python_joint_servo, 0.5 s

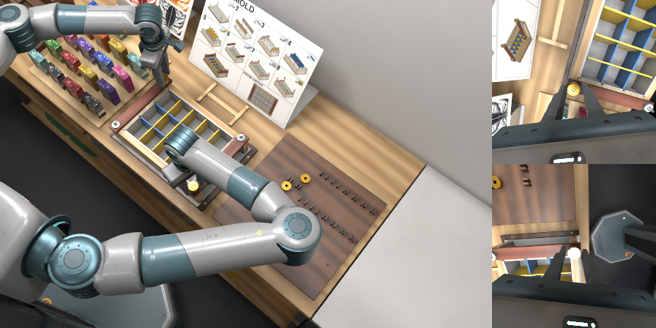R joints 87 57 -97 138 -98 85 -165, 418 -258 115, 0 1 -100, -91 41 0, 38. L joints 84 11 -88 73 -96 89 165, 688 9 115, 0 0 -100, -97 -23 0, 38. Torso joints 761. Camera 45 -619 1379, 36 19 -91, 47 -88 0
right.servo_j([1.524, 1.001, -1.693, 2.404, -1.710, 1.477, -2.881])
right.gripper.move(0.038)
left.servo_j([1.472, 0.197, -1.537, 1.272, -1.669, 1.554, 2.873])
left.gripper.move(0.038)
torso.move(0.761)

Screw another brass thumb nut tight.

right.servo_j([1.509, 1.004, -1.675, 2.406, -1.712, 1.486, -2.585])
right.gripper.move(0.021)
left.servo_j([1.476, 0.198, -1.543, 1.274, -1.662, 1.548, 2.582])
left.gripper.move(0.017)
